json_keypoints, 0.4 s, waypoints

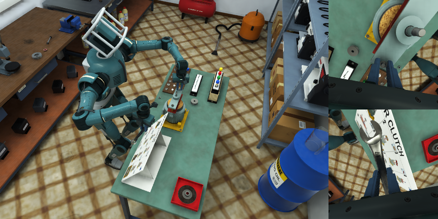R 430 -347 1101, 0 0 -100, 98 -20 0, 17. L 506 133 1001, -1 1 -100, -94 -34 0, 16. Base. Camera 737 -1047 2150, -18 63 -76, 95 32 4
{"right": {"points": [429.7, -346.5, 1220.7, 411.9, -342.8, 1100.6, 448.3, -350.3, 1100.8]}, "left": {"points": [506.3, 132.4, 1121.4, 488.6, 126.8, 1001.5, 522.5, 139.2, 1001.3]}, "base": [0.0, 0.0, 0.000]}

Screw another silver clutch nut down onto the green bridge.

{"right": {"points": [429.7, -346.9, 1221.4, 420.5, -344.5, 1101.4, 440.1, -348.4, 1101.5]}, "left": {"points": [506.9, 133.3, 1122.0, 497.2, 138.8, 1002.1, 513.9, 127.4, 1001.9]}, "base": [-0.2, 0.0, 0.000]}
